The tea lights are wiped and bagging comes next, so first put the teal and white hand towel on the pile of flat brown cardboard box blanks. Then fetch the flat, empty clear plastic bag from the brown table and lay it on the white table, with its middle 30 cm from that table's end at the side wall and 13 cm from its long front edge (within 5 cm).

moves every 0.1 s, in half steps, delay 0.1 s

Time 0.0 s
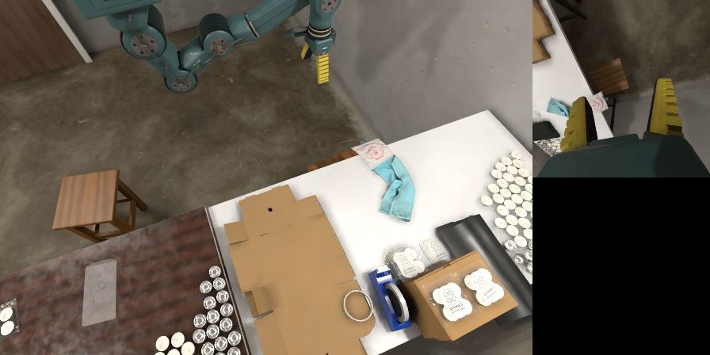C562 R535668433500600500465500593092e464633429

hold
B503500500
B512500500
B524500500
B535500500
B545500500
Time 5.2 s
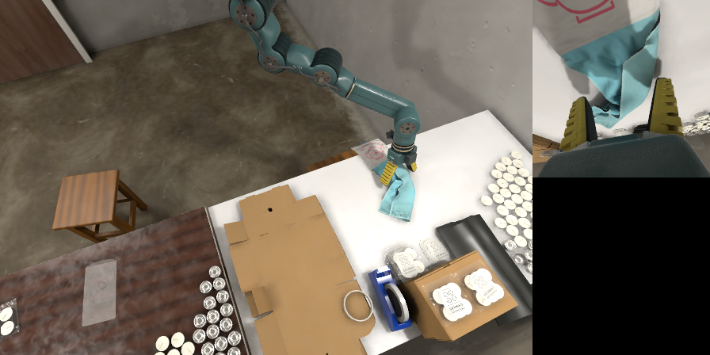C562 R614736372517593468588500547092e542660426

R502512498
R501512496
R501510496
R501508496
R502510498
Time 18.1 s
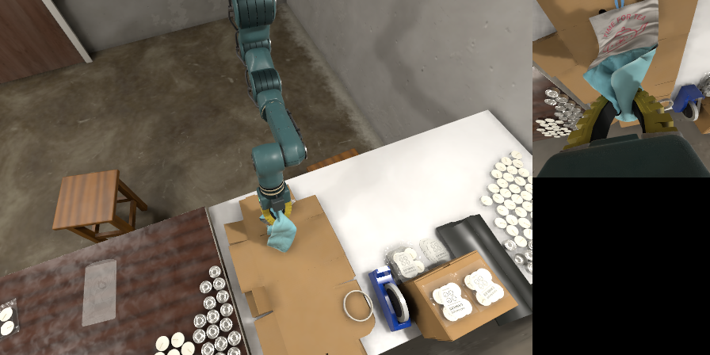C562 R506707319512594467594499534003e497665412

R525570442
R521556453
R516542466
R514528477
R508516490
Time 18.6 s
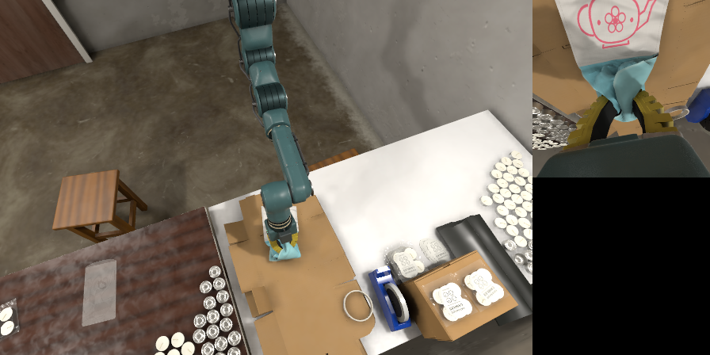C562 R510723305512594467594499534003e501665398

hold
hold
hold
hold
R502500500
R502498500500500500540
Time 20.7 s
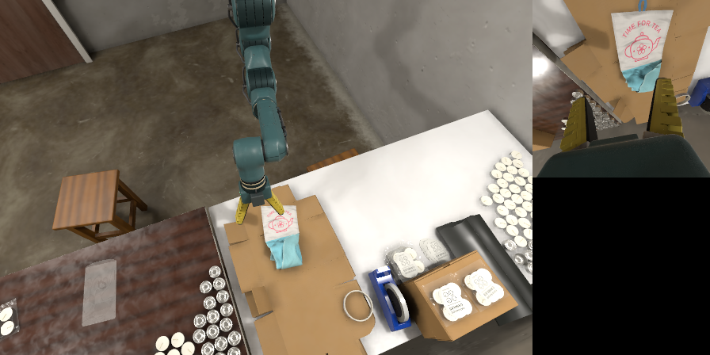C562 R490702325508594466597500523092e493665416

R466496527500504500500
R484500511
Re502526489
hold
hold
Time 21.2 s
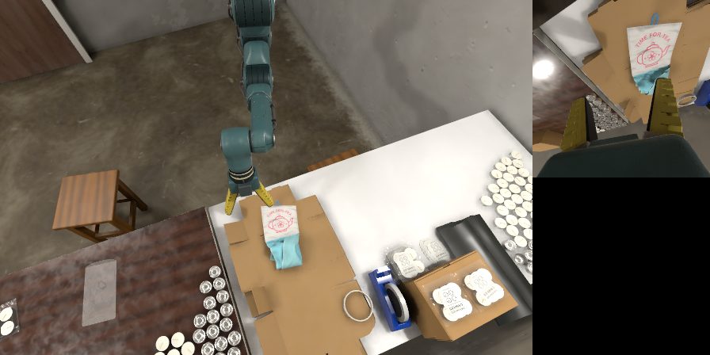C562 R484701329507594466598500520092e491667421

Re502520489
R500500500
Re500514492
B495500500
B487500500
B477500500
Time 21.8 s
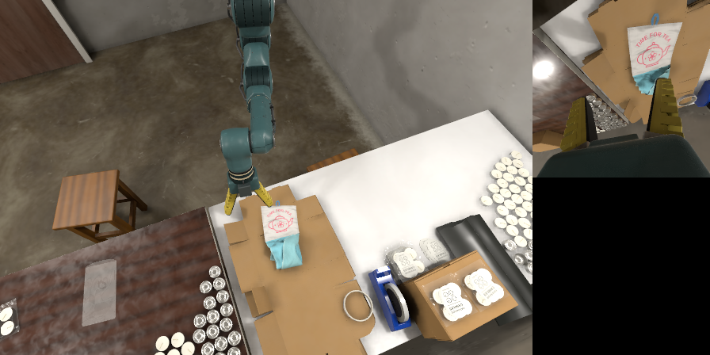C562 R483701329507594466598500520092e490668420

B468500500
B460500500
B453500499
B447500499
B441500500
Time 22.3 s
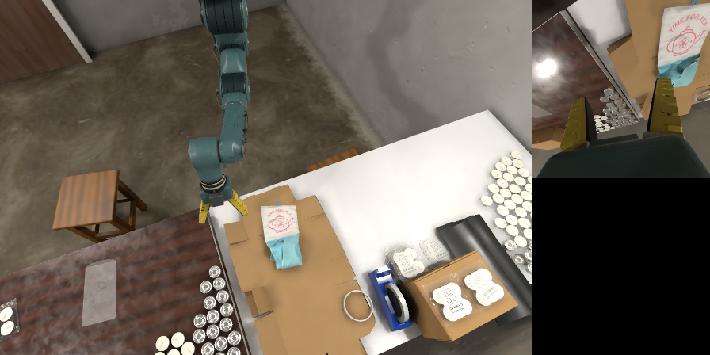C562 R466701323507594466598500520092e473668414

B437500500
B434500500
B433500499
B433499499
B433499500
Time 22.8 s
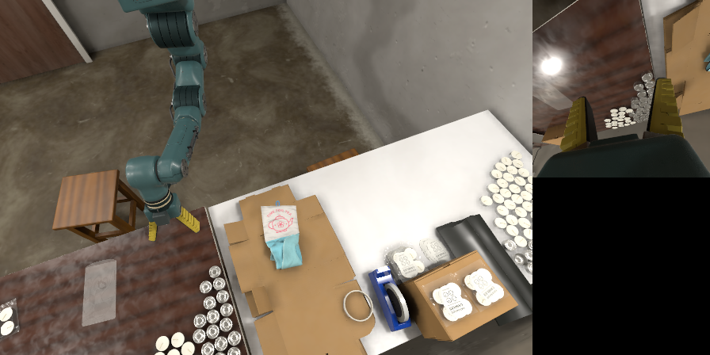C562 R429701309507594466598500520092e440668401

B435500500
B439500499
B444500499
B449500500
B456499500
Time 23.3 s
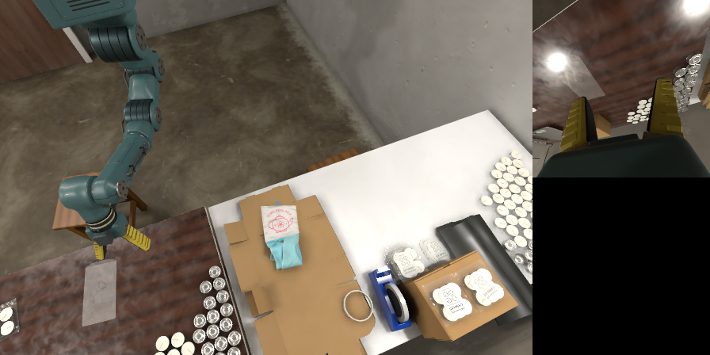C562 R397701297507594466598500520092e407668389

B464499500
B472500500
B481500500
B490500500
hold
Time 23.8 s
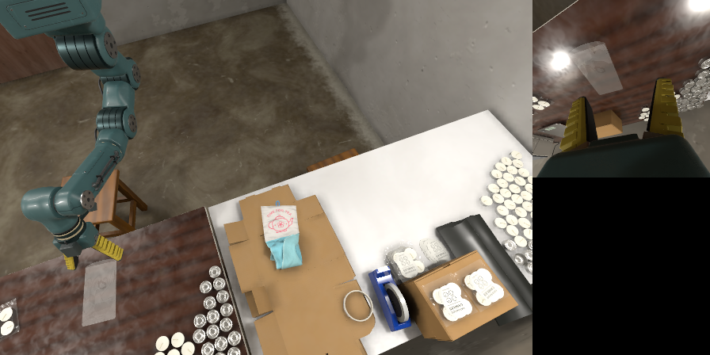C562 R382701291507594466598500520092e390668382

hold
hold
hold
hold
R484516489500500500460
R467532476500500500460
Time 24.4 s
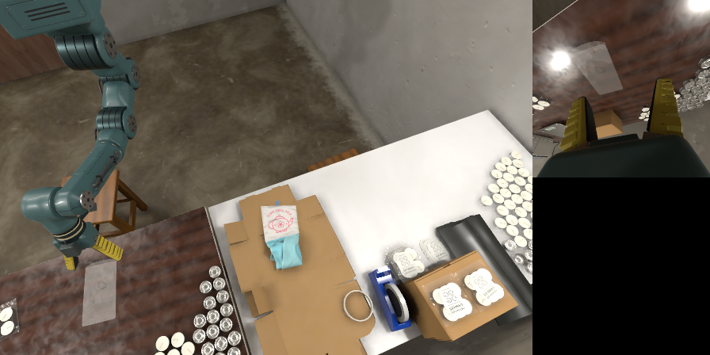C562 R382701291507594466598500520092e389668382

R455548466500498500460
R452562460500498500460
R458574459500498500460
R468578459500498500471
R481572467
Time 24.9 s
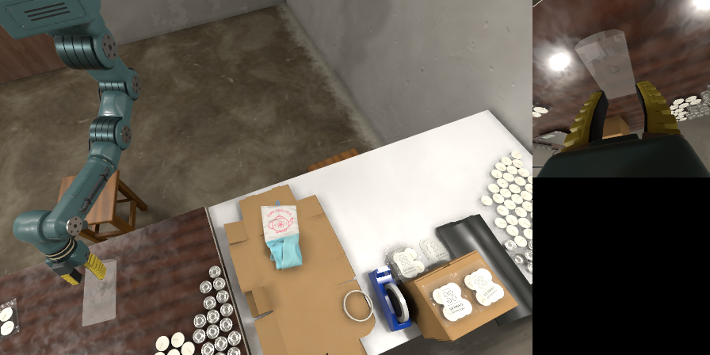C562 R371716281508594467598499521042e386669373

R491560475498500502500
R499546484
R502532489
R503516493
hold
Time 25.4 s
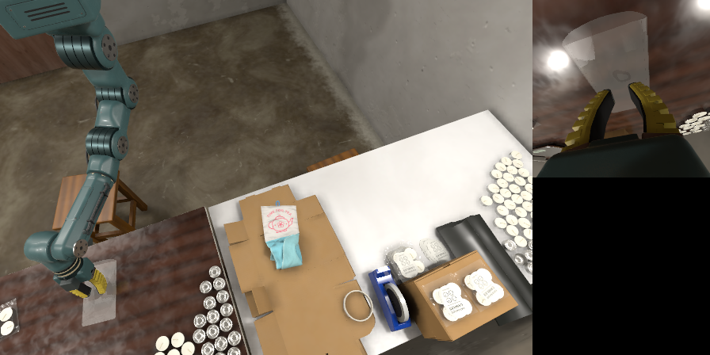C562 R368730275508594467598500522028e385671366

hold
hold
R500502500
R500506498
R501510496
R501510496
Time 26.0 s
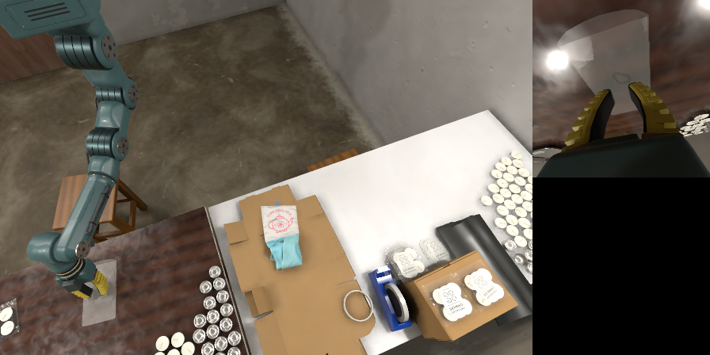C562 R368732275508594467598500522028e385671366

R502512498
R500512498
R502514498
R500500502500500500500
R502500508
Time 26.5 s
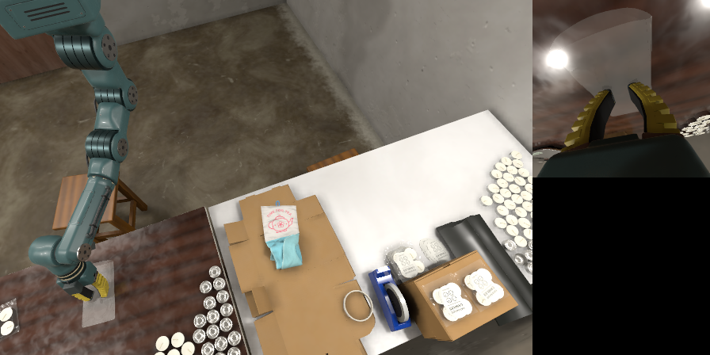C562 R368733273507594466598500522027e385671365

hold
R500502500
hold
hold
R500506502502500500490
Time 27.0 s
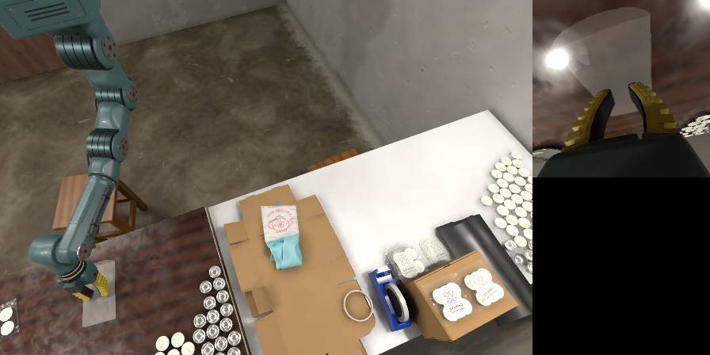C562 R369733274507594466598500522027e385672365

R500508502502500500490
R500510500500500500490
R500510502500500500490
R501508504502500500491
R501508504502500500494
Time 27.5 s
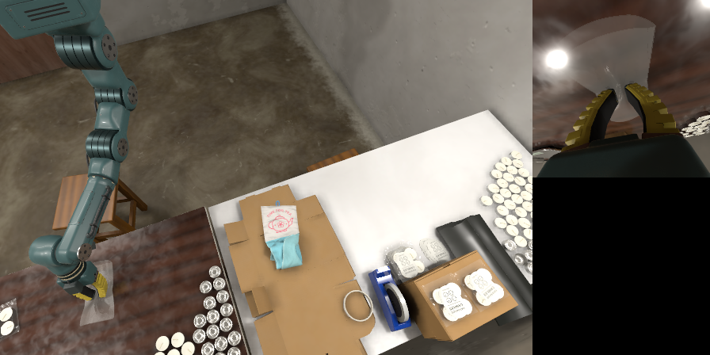C562 R369733273507594466598500522012e385672365

R500508502500500500494
R501508504500500500494
hold
hold
hold
R501502504
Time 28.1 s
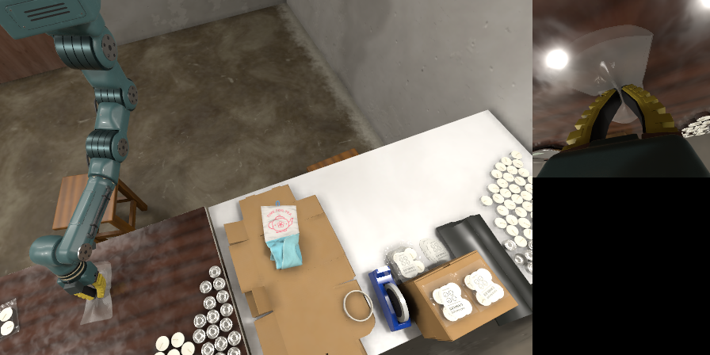C562 R369734273507594466598500522003e385672365

R501480504502498500500
R502452502502496500500
R506424499500496500500
R513410506502496500500
R527410515502496500500
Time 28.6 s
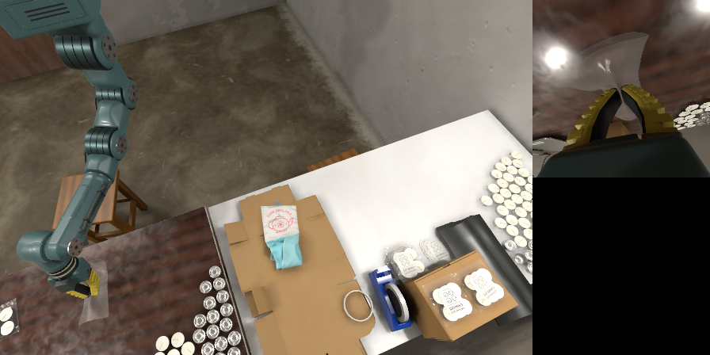C562 R370721274508594467597500524003e385669366

R543416520502494500500
R561432531502494502500
R572448537502494502500
R581466541504494499500
R586480543
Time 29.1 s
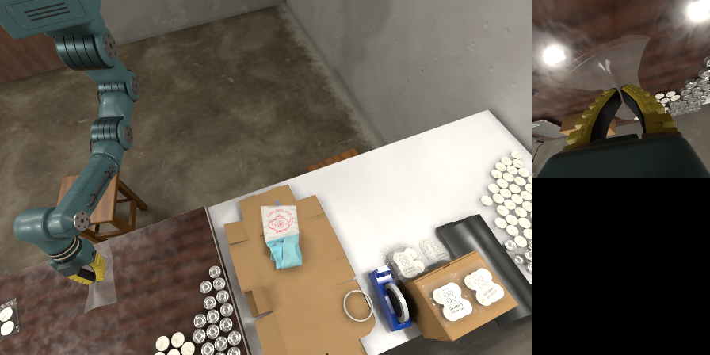C562 R385702282509594468596501529003e389666371

R590490544502494500500
R591494548502494500500
R588494546502494500500
R586496544502494500500
R570498535502496498500
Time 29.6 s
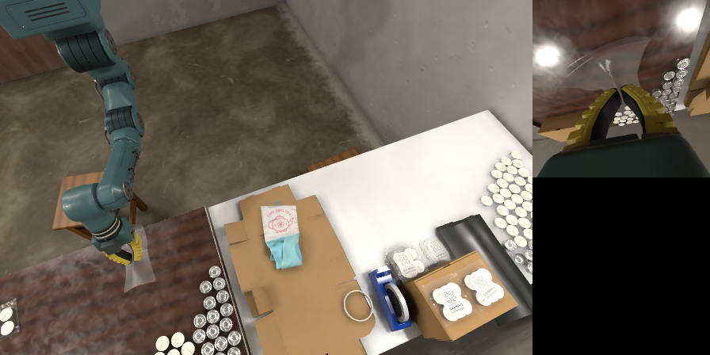C562 R409699294510595470594501534003e395668381

R550500525502496498500
R525498512
hold
R500500500
hold
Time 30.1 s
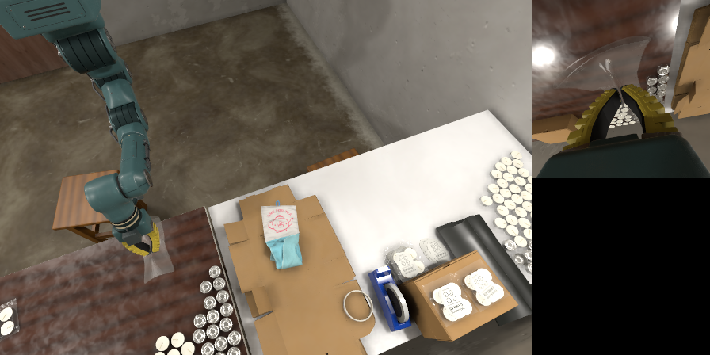C562 R418699299511595471593500536003e397669385

hold
B503500500
B508500500
B515500500
B521500500
B526501500
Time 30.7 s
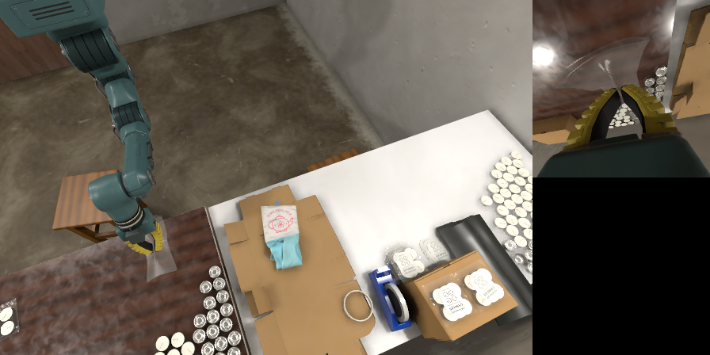C562 R421699300512595471593500536003e400669386

B531501500
B537500500
B542500500
B547500500
B551500500
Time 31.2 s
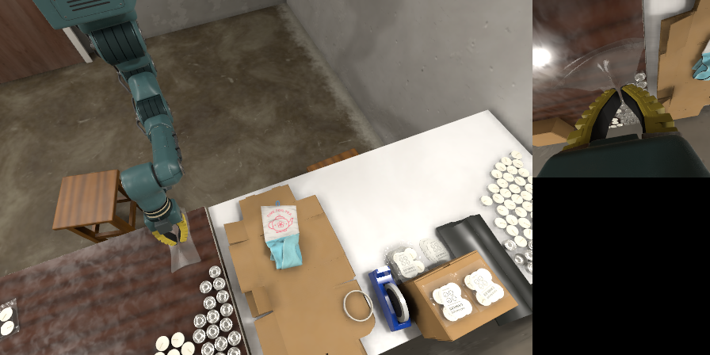C562 R438699306512595471593499536003e417669393

B555501499
B558501499
B562500500
B565500500
R502500500 B567501500
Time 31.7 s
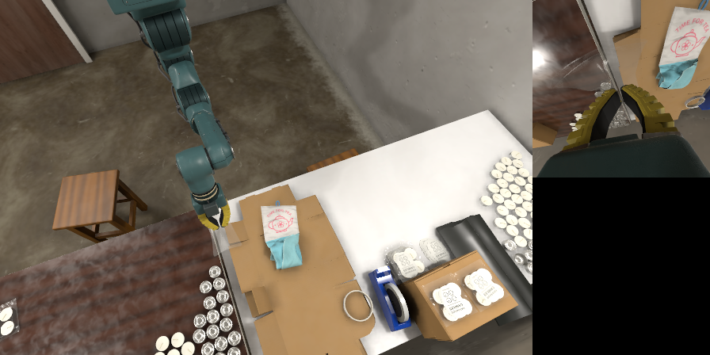C562 R464699317512595471593500536003e446669404

B569501500
B570500500
B571500500
B572501500
B572501499
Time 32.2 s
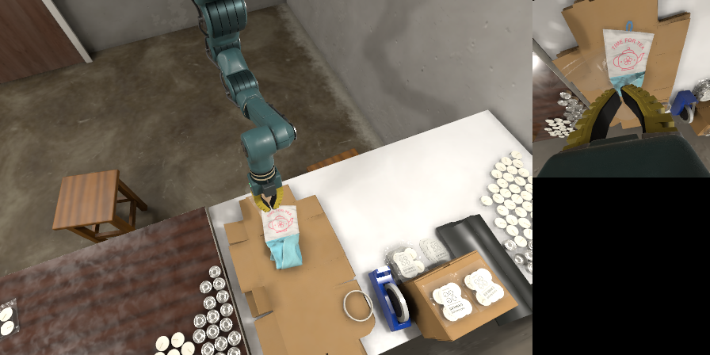C562 R503699331512595471593500536003e482669417

B572500499
B571500500
B569501500
B567501500
B564501500
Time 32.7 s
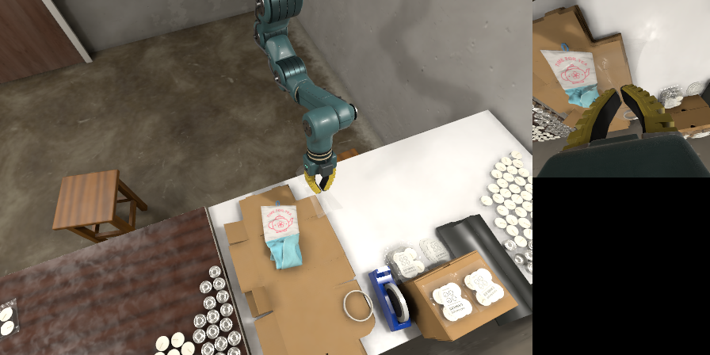C562 R541699345512595471593499536003e520669431

B562501500
B559500500
B555500500
B550501500
B546501500
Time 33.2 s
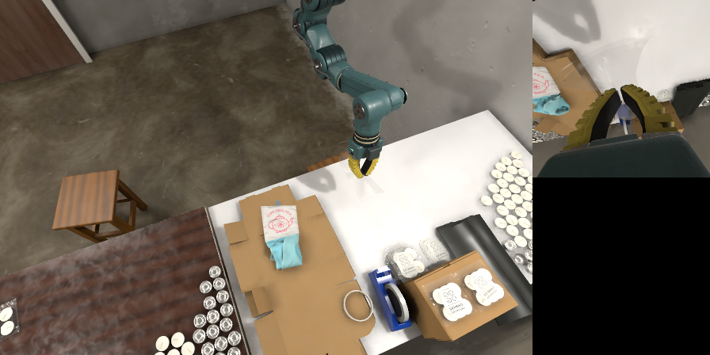C562 R572699357512595471593499536003e551669443

B542500499
B537500499
B532501500
B526500500
B520500500
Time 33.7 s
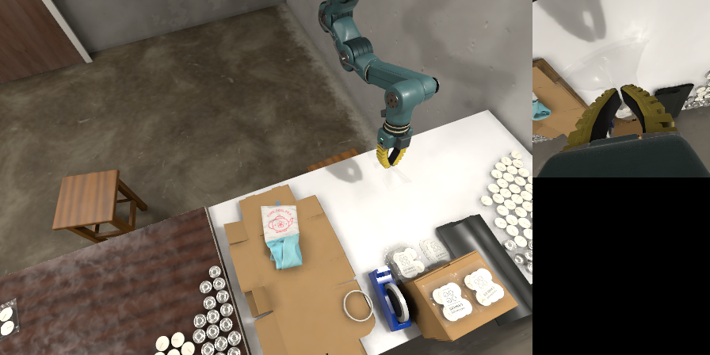C562 R593699365512595471593500536003e572669452

B514501500
B509500500
hold
hold
hold
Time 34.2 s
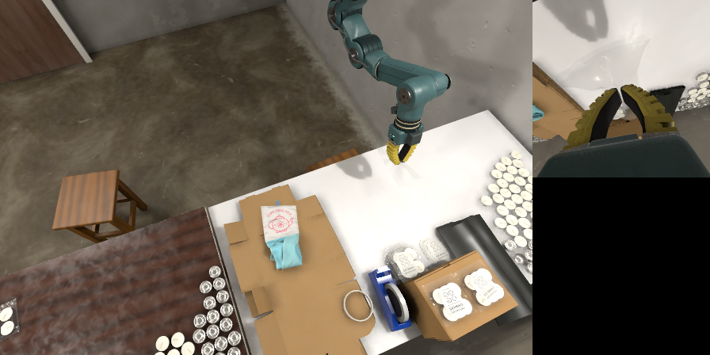C562 R600699368512595471593500536003e579669454

hold
R504500501
R523506514500498500500
R548512527
R571516541500496500500
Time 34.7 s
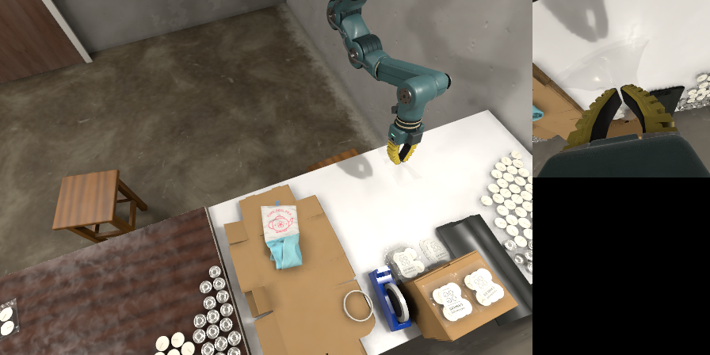C562 R601700369512595471593500536003e579669455

R585518549500494498500
R591522552498494498500
R591522552498494500500
R591522552500494500500
R591522550500494498500
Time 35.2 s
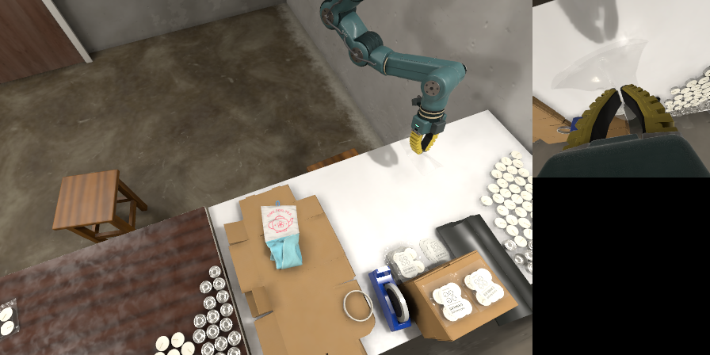C562 R624705382513595470592500540003e581672461

R591526548500494498500
R590532546500494498500
R587542540500494498500
R583554531500494498500
R572570517
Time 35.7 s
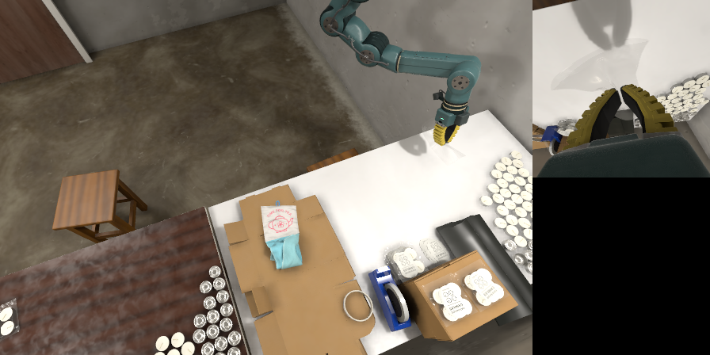C562 R649713395514594470589501545003e588674463

R562580506500496498500
R542578496
R526568487
R511550486
R506534489
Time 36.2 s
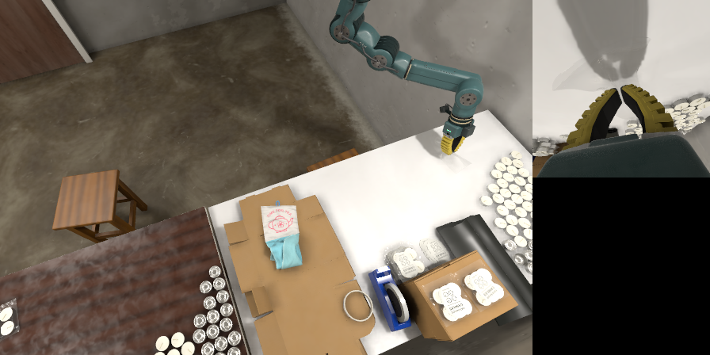C562 R664733396515594470588501547003e597676460

R500518492
R499506496
hold
hold
R500496500500500500540
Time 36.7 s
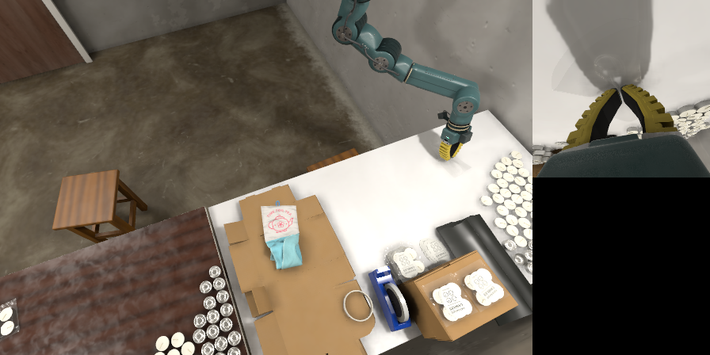C562 R665738395516594470588500547003e598677459

R498494500500500500540
R498492502500500500540
R497490505500500500540
R497486505500500500540
R495478507500500500540
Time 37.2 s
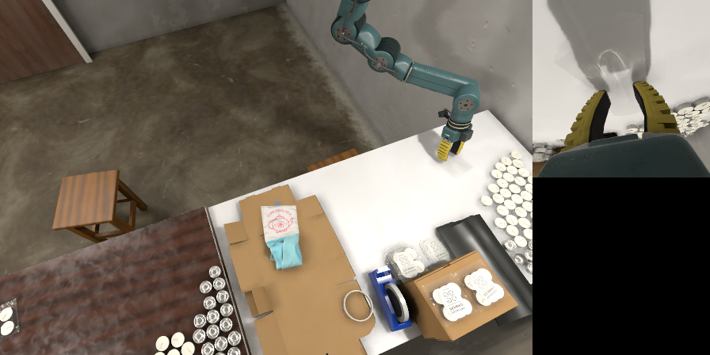C562 R664736395516594470588500547049e598677459

R492460514502500500536
R486442521502498502500
R479428530502496502500
R471420538502496502500
R464418546503496504500
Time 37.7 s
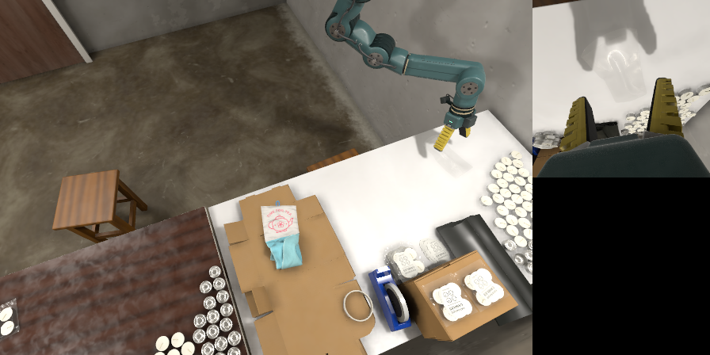C562 R661721401517594472587499549092e593675462

R460424546
R461436542502498502500
R466450537504498501500
R477464527
R485476517502498502500
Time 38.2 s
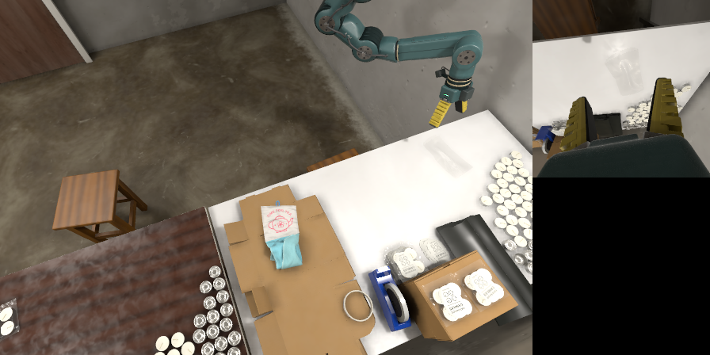C562 R651703412517595474586499551092e584673468

R492488510
R496496503500500502500
hold
hold
R500502500
hold
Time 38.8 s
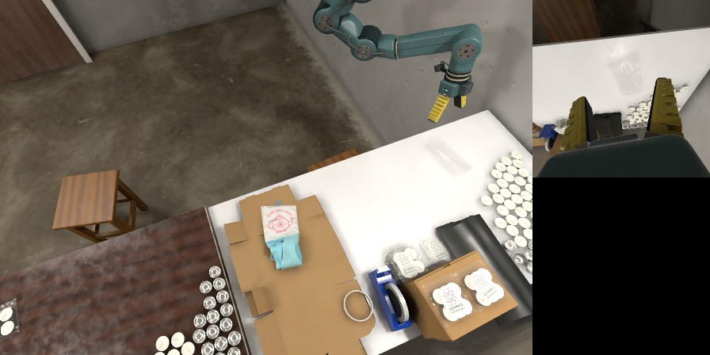C562 R649700414516595474586500552092e583672469

hold
hold
hold
hold
hold
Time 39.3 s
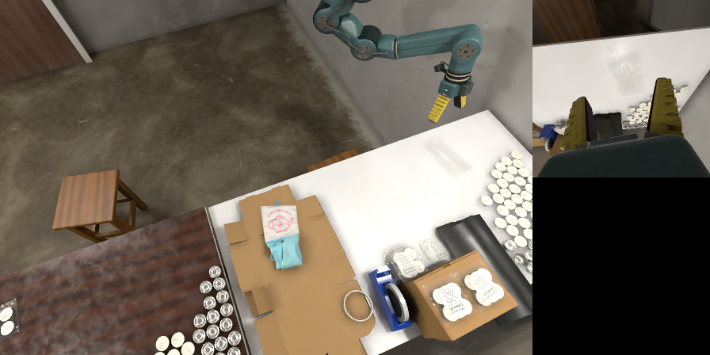C562 R649701414516595474586500552092e583672469

hold
hold
hold
hold
hold
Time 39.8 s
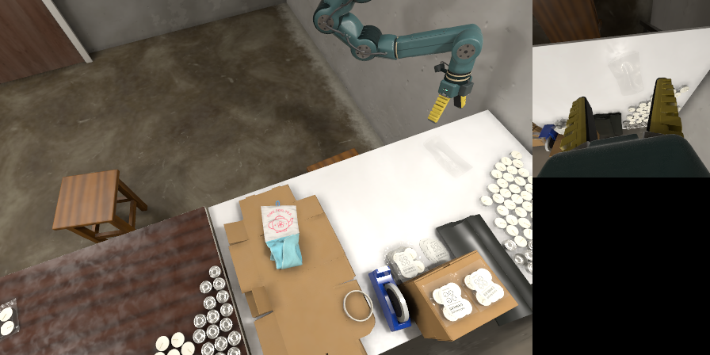C562 R649701414516595474586500552092e583672469

done
